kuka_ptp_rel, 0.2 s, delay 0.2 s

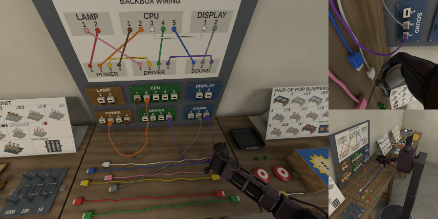R joints 10 47 -39 106 -13 -75 36, 448 -335 900, 5 -65 -76, 100 2 5, 17, tips 13 19 105, 13 60 105, 6 37 62, -8 34 56, -18 33 50. Torso joints 799. Base. Head -4 43. Camera 133 -9 1526, 73 -6 -68, -8 -100 0

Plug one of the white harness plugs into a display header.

PTP_REL {A1 0.03, A2 -1.20, A3 -0.57, A4 -2.18, A5 -1.34, A6 0.88, A7 0.57}
GRIP(17.2)
